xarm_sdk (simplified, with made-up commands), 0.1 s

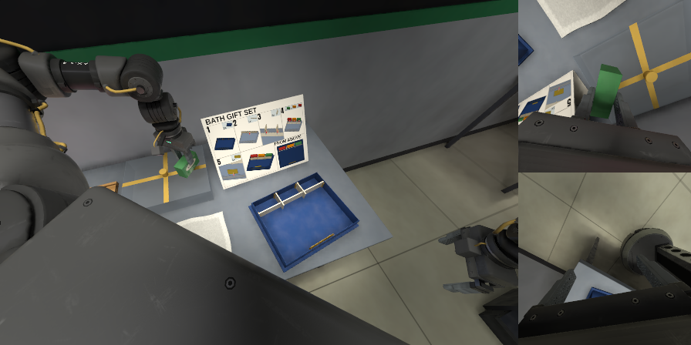R 400 -375 166, 0 0 -100, -100 0 0, 110. L 384 446 186, 0 0 -100, -7 100 0, 34. Base. Head 25 54. Camera 116 31 684, 53 25 -81, 42 -91 0
right.set_servo_cartesian([400.0, -374.5, 165.9, -180.0, 0.1, -89.9])
right.set_gripper_position(850)
left.set_servo_cartesian([384.4, 445.9, 185.6, -180.0, 0.2, -176.0])
left.set_gripper_position(261)
base.move(0.0, 0.0, 0.0)
head.move(25.0, 54.2)

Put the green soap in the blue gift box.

right.set_servo_cartesian([400.3, -374.7, 165.7, -180.0, 0.2, -89.9])
left.set_servo_cartesian([364.2, 387.9, 184.4, -179.8, -0.3, -180.5])
left.set_gripper_position(239)
